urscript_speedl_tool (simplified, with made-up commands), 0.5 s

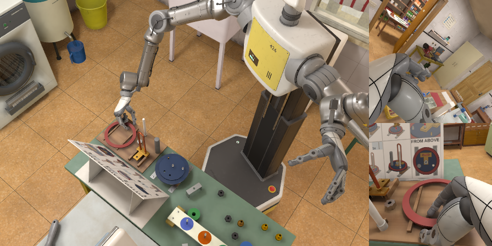R -234 1539 1005, 41 78 -47, -75 0 -66, 16, tips 15 28 134, 17 73 135, 7 47 80, -10 44 71. L 345 846 394, -81 22 -55, -57 -5 82, 104, tips 9 10 133, 25 -112 135, 6 -113 135, -11 -113 131. Base. Camera 2363, 2 83 55, 100 -3 0

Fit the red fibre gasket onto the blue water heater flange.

right: speedl(in_tool([-0.002, 0.001, 0.000, 0.00, 0.00, 0.00]), a=5)
right: rq_move(236)
right: set_thumb([0.002, 0.010, 0.000])
right: set_index([0.003, -0.015, 0.000])
right: set_middle([0.000, 0.000, 0.000])
right: set_ring([0.000, 0.000, 0.000])
left: speedl(in_tool([0.000, 0.000, 0.000, 0.00, 0.00, 0.00]), a=5)
left: rq_move(0)
left: set_thumb([0.000, 0.000, 0.000])
left: set_index([0.000, 0.000, 0.000])
left: set_middle([0.000, 0.000, 0.000])
left: set_ring([0.000, 0.000, 0.000])
set_base([0.000, 0.000, 0.000])
